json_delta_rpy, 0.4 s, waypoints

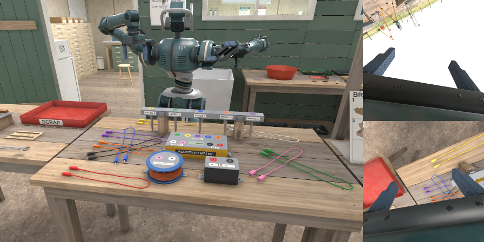R 400 -119 351, 0 0 -100, 0 100 0, 110. L 476 345 407, 89 -46 5, 34 72 60, 110. Base. Camera 1563 541 539, -87 -29 -40, -32 95 0

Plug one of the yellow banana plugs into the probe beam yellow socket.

{"right": {"position": {"x": 0.0, "y": -0.2, "z": 0.3}}, "left": {"position": {"x": -37.9, "y": -29.0, "z": 10.3}, "rotation": {"roll": 27.2, "pitch": -20.4, "yaw": -20.7}}}
